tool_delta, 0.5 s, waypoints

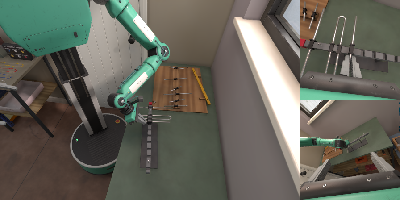R -475 437 354, 87 47 14, -8 41 -91, 110. L -30 770 513, 59 81 -2, -2 -1 -100, 5. Base. Camera 908, 0 76 65, 100 -1 0

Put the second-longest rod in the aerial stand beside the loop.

R500500500 L491500512500500500495 B500500500
